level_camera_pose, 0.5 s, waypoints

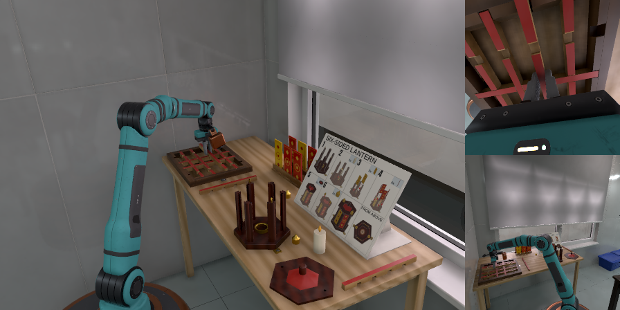R -176 791 1890, -1 100 2, 91 0 42, 13. Base. Camera 833, -3 40 92, 100 6 0
R456698722499600502591500542013 B500500500

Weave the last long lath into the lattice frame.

R456702722500600500591500542000
